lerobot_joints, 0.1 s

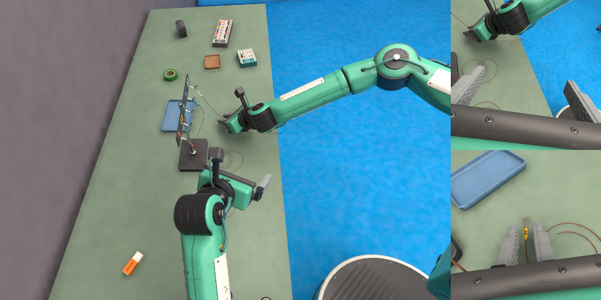R joints 93 1 -120 60 -136 43 89, 859 47 26, 82 9 -57, 11 -99 0, 20. L joints 45 57 -21 113 -75 73 -26, 561 242 224, 29 -80 -53, -94 -35 1, 110. Torso joints 564. Camera 284 502 816, 47 -37 -80, -68 -73 -7
{"right_j1.pos": 93.4, "right_j2.pos": 1.1, "right_j3.pos": -119.6, "right_j4.pos": 60.4, "right_j5.pos": -135.6, "right_j6.pos": 43.1, "right_j7.pos": 88.7, "right_grip.pos": 18, "left_j1.pos": 45.2, "left_j2.pos": 56.6, "left_j3.pos": -20.6, "left_j4.pos": 113.3, "left_j5.pos": -74.8, "left_j6.pos": 73.0, "left_j7.pos": -26.3, "left_grip.pos": 100, "t1.pos": 564.1}

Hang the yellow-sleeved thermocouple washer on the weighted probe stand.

{"right_j1.pos": 93.4, "right_j2.pos": 1.0, "right_j3.pos": -119.6, "right_j4.pos": 60.2, "right_j5.pos": -135.6, "right_j6.pos": 43.1, "right_j7.pos": 88.6, "right_grip.pos": 18, "left_j1.pos": 45.2, "left_j2.pos": 56.5, "left_j3.pos": -20.6, "left_j4.pos": 113.3, "left_j5.pos": -74.8, "left_j6.pos": 73.0, "left_j7.pos": -26.3, "left_grip.pos": 100, "t1.pos": 564.1}
